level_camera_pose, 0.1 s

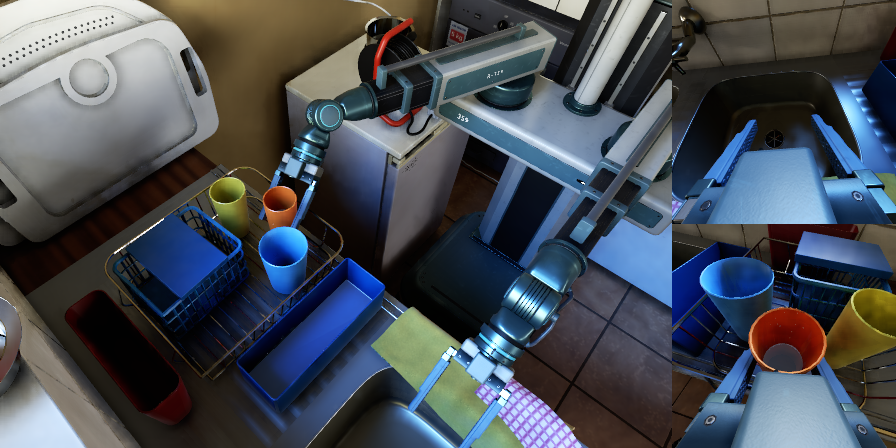R -112 776 583, -40 62 -68, -86 0 50, 63. L 167 762 180, -56 56 -61, -74 0 68, 80. Camera 1740, 1 80 60, 100 -1 0
R472694396460562432414500550063 L542691295444556439426500568080

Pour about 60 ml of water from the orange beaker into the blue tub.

R472694396461562433414500550080
